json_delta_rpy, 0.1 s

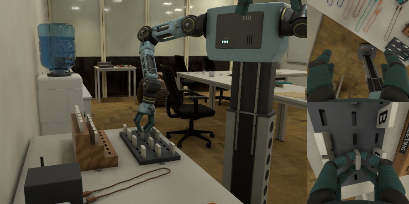R 263 -394 64, 19 -12 -97, 83 -51 22, 8, tips 19 -12 131, 19 12 131, -19 11 131, -19 -13 131. L 502 233 562, 0 0 -100, 0 -100 0, 112, tips 19 66 131, 19 -66 131, -19 -66 131, -19 66 131. Base. Camera 1219 461 468, -76 -62 -20, -64 77 1

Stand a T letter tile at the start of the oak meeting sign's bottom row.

{"right": {"position": {"x": -0.1, "y": -0.7, "z": 9.7}, "grip": 0.00, "index": {"index_x": 0.0, "index_y": -1.3, "index_z": -1.2}, "ring": {"ring_x": 0.0, "ring_y": 1.3, "ring_z": -1.2}}}
